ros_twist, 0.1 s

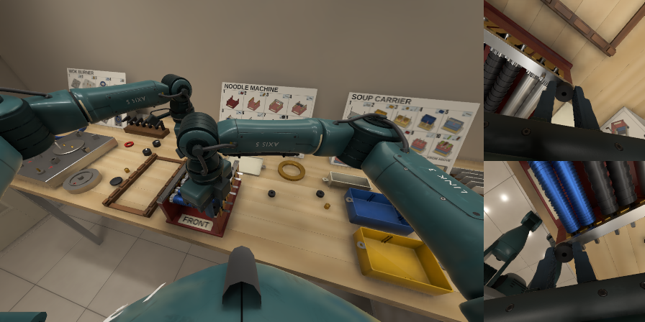R 333 69 140, 0 -1 -100, 87 -49 0, 24. L 559 175 142, 0 1 -100, 99 15 0, 24. Base. Head 0 42. Camera 112 1 493, 74 0 -67, 0 -100 0

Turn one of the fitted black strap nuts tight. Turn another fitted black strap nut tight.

right_twist: {linear: {x: 0.000, y: 0.000, z: 0.000}, angular: {x: 0.01, y: 0.02, z: -2.14}}
right_gripper: {position: 0.000}
left_twist: {linear: {x: -0.003, y: 0.003, z: -0.002}, angular: {x: -0.01, y: -0.01, z: -2.12}}
left_gripper: {position: 0.000}
cmd_vel: {linear: {x: 0.000, y: 0.000}, angular: {z: 0.00}}
head: {pan: 0.00, tilt: 0.00}
